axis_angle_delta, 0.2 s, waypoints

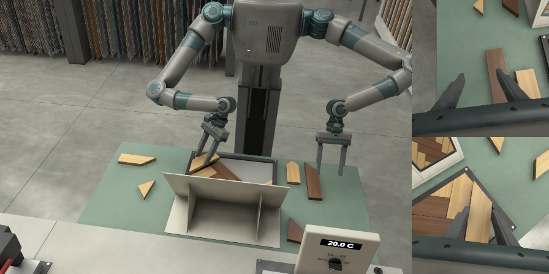R 546 -211 899, 33 -33 -88, -71 -71 0, 54. L 566 318 922, 47 1 -88, 4 -100 0, 76. Base. Camera 1749 7 1953, -78 -13 -61, -17 99 0

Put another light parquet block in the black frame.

right position: 0.2 0.0 -0.9; rotation: 0.10 -0.06 -0.99 0.4; gripper: 4.8
left position: 0.0 0.0 0.0
base: 0.0 0.0 0.0
